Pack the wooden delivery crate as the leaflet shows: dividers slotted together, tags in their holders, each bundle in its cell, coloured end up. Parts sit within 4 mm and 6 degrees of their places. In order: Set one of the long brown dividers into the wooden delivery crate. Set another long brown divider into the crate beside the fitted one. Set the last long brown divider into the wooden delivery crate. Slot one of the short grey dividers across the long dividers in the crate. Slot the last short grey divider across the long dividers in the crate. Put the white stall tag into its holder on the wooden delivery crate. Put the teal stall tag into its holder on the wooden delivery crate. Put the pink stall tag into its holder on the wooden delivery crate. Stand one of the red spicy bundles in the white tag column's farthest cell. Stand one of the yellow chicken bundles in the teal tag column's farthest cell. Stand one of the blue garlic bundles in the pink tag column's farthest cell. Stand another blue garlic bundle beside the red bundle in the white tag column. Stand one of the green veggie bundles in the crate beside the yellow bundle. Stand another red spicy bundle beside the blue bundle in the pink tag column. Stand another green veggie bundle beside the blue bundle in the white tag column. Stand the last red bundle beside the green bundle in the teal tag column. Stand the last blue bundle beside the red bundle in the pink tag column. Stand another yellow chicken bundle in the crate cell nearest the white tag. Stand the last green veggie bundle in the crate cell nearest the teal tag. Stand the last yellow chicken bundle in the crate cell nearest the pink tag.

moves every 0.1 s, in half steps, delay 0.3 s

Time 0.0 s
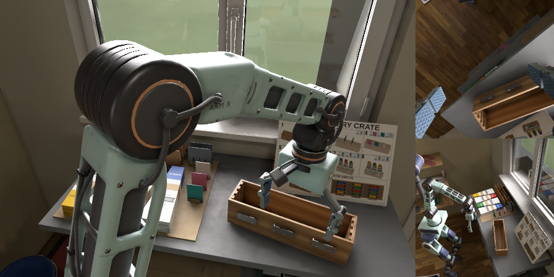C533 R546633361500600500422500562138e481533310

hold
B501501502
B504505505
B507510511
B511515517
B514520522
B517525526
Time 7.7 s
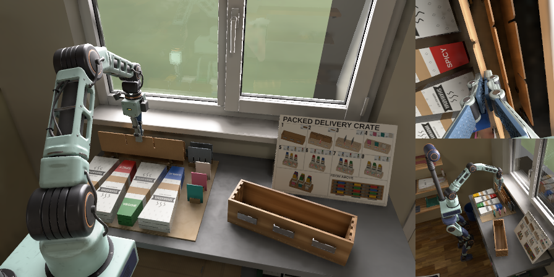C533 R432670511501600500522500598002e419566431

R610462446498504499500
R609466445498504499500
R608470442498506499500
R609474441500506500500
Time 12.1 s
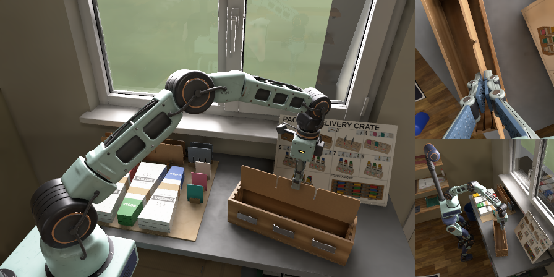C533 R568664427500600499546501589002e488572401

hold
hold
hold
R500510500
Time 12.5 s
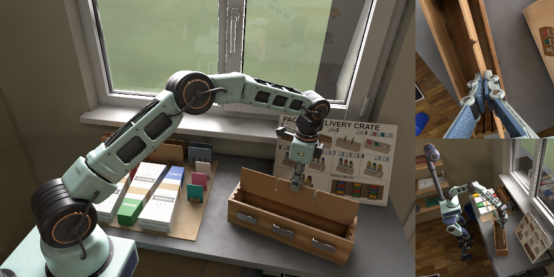C533 R568666428500600499546501589002e488573401

R498522499
R498530499
R500532500
R500536500
R500536500
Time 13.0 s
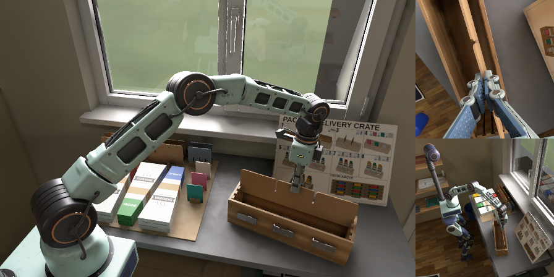C533 R568669427500600499546501589002e489574402

R500534500
R500534500
R500534500
R500532500
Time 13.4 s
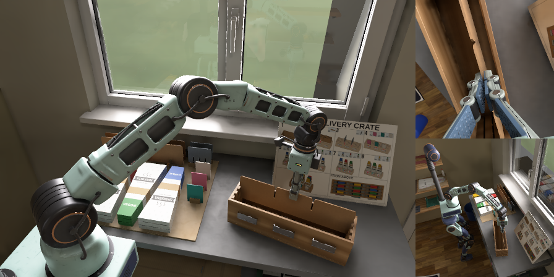C533 R568676427500600499546501589002e490577402

R500526500
R500520500
hold
hold
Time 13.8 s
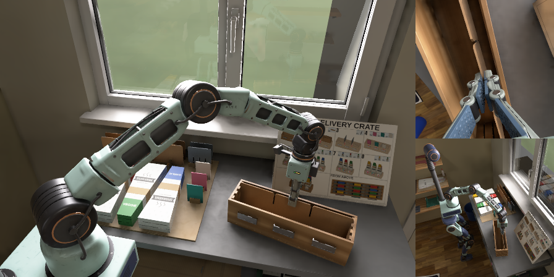C533 R568684427499600499546501589002e491580403

R500500500
hold
R500500500500500500510
R500500500500500500508
hold
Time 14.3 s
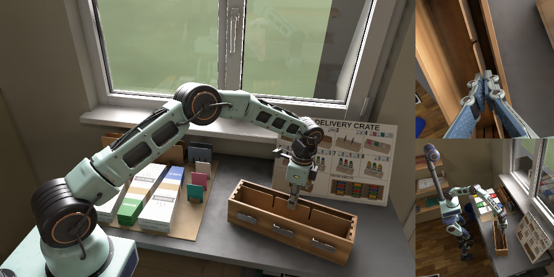C533 R568686427500600499546501589002e492581404

hold
hold
hold
R500472500
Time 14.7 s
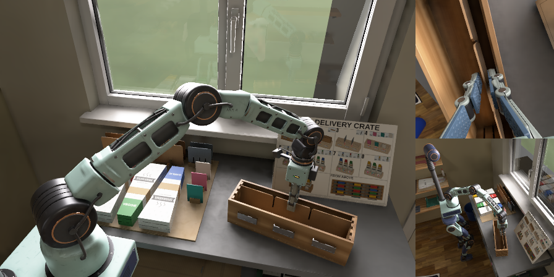C533 R568686427500600500546501589014e492581404

R495442504
R474422518500498500500
R449420536
R424434555500496500500
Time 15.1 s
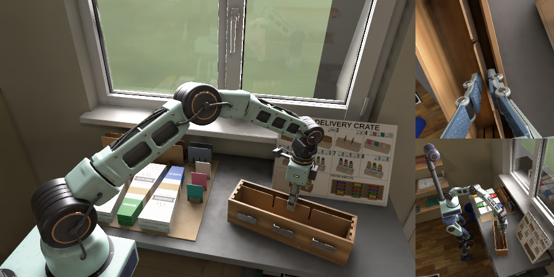C533 R568684427499600499546501589014e491580403

R407452564499496502500
R399468568497496500500
R398476570497494500500
R398480570499494502500
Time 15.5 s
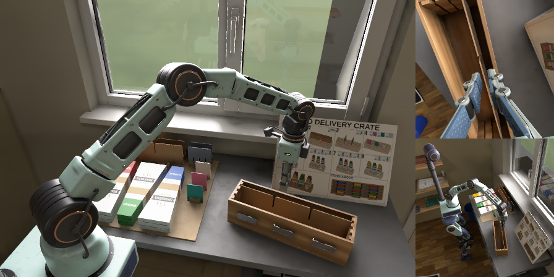C533 R558668435500600500545500589014e481568405

R398480570500494503500
R398484570499494502500
R395486570499494502500
R394488572499494502500
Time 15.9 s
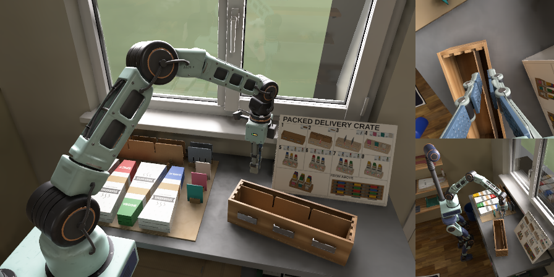C533 R536662450501600499541500591014e466558410

R396488569499494502500
R395490570500494503500
R392492571502494501500
R395492570500494500500
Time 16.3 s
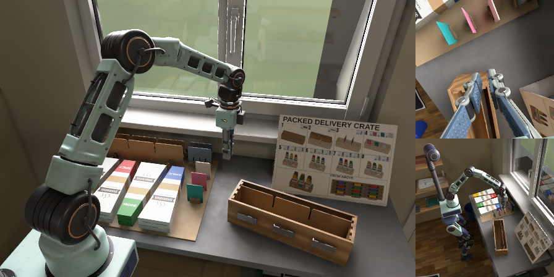C533 R514659466500600499537501593014e454554413

R397492567500494500500
R393496569500494500500
R394498567500494500500
R396498569502494501500
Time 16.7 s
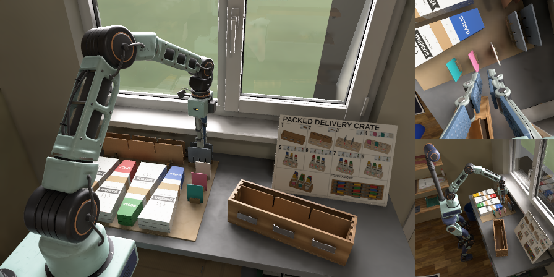C533 R491657481500600499533501594014e443553417

R393500569502494501500
R394506567500494500500
R396510566500494500500
R396514566502496501500
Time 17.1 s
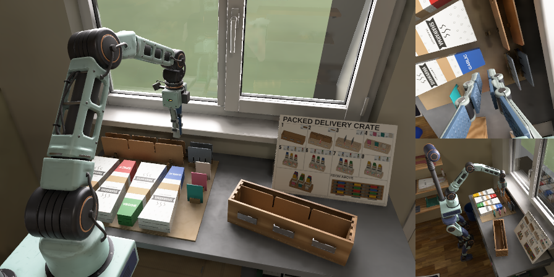C533 R468656497501600499529501596014e433556422

R396520566502496501500
R405538560502496501500
R418554553502496501500
R453556532
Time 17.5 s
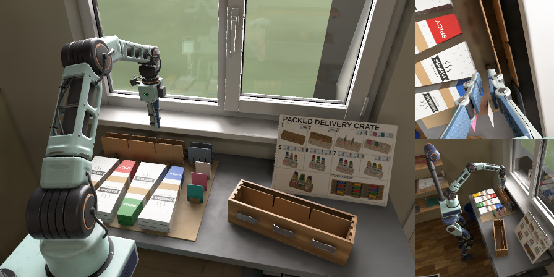C533 R445658512501600499525501597014e424565430

R483548512
R499526502
R501510498
hold
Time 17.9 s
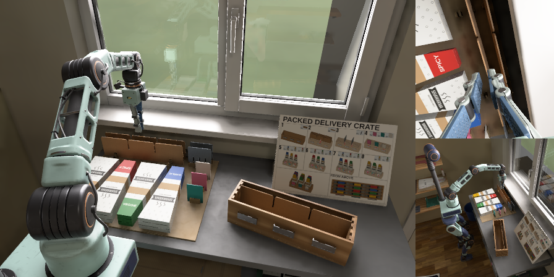C533 R428668523501600498522501598014e418578438

hold
hold
hold
R503500500
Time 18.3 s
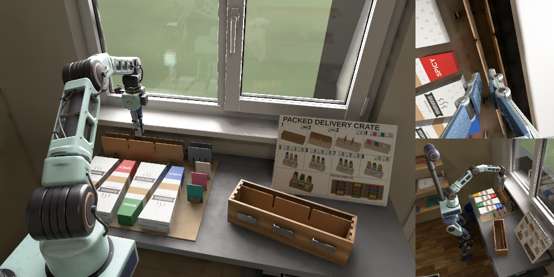C533 R428671523501600499522501598014e418579439

hold
hold
hold
R500524500
R497548500500498500500
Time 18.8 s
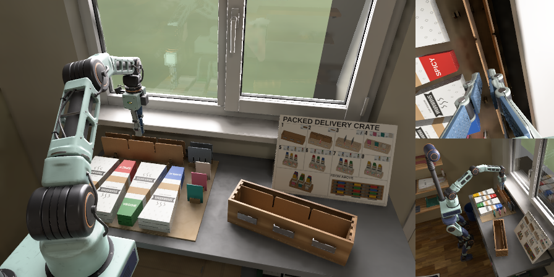C533 R429671523501600499522500598014e418579439

R497558500
R498552499
R500542500
R500532500
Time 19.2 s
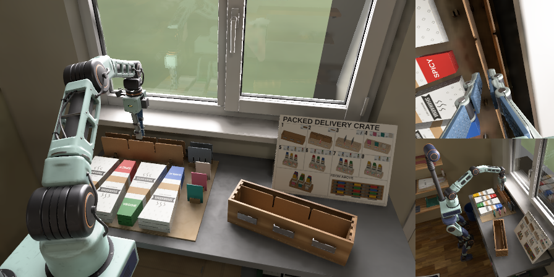C533 R428676523501600499522501598014e418581440

R500516500
hold
hold
R500500500500500500486
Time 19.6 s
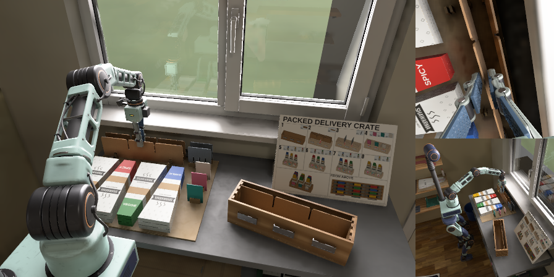C533 R428686523501600499521501598014e418585441

hold
hold
hold
hold
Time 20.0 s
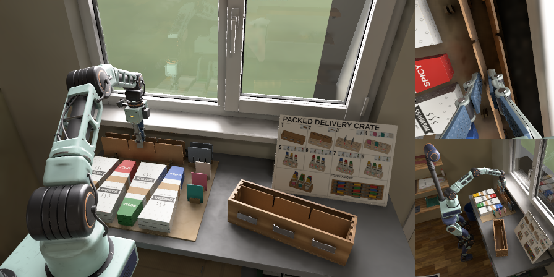C533 R428686523501600499521501598011e418585442

hold
hold
hold
R500470500
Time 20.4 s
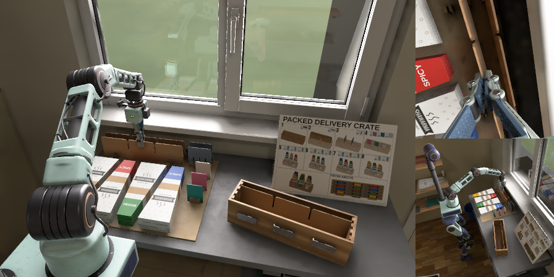C533 R428686523501600499521501598002e418585442

R502440497
R520416475500502500500
R542412449498504499500
R564418431498506499500
R577434423497506500500
